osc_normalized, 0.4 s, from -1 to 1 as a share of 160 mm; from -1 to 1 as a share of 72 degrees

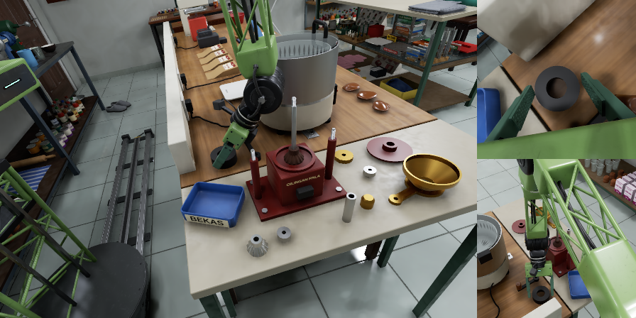R 683 99 25, -55 15 -82, 27 96 0, 88. Base. Camera 788 -480 461, -8 78 -62, 99 0 -13

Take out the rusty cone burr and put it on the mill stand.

[0.021, -0.020, 0.233, -0.001, 0.000, 0.004, -0.69, 0.000, 0.000, 0.000]
